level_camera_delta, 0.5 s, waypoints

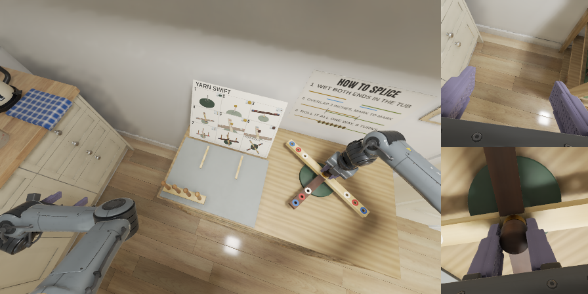R 466 780 245, 0 100 0, 64 0 -77, 31. L -593 761 132, 3 74 67, 97 13 -18, 94. Camera 888, 0 90 43, 100 0 0

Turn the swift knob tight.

R500500500500466500515 L500500500
